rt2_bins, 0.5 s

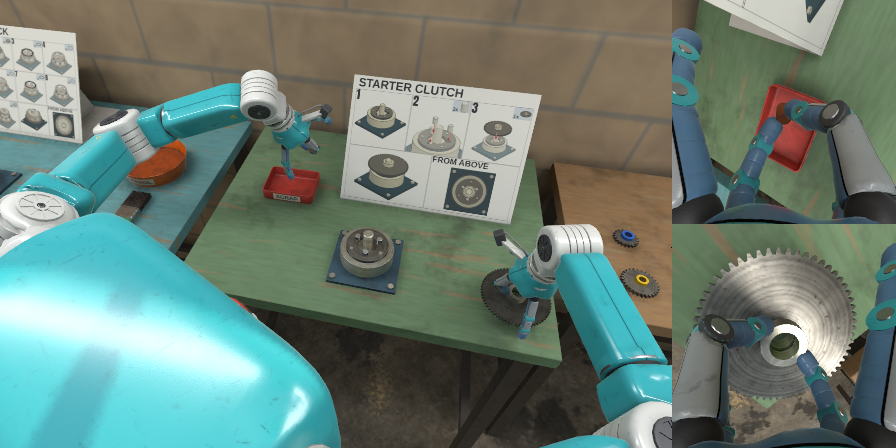R 581 -279 67, 24 16 -96, 54 -84 0, 28, tips 0 -19 122, 84 0 118, 0 22 123, -84 0 118. L 577 240 169, 54 -5 -84, -7 -100 2, 7, tips 0 10 123, 76 0 121, 0 -11 124, -76 0 121. Base. Camera -4 -297 756, 54 43 -73, 62 -78 0

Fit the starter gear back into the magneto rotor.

0 117 169 186 128 129 147 228 128 128 128 123 128 130 128 128 128 133 128 131 128 128 128 128 128 128 255 128 128 128 128 128 128 128 128 128 128 128 128 128 128 128
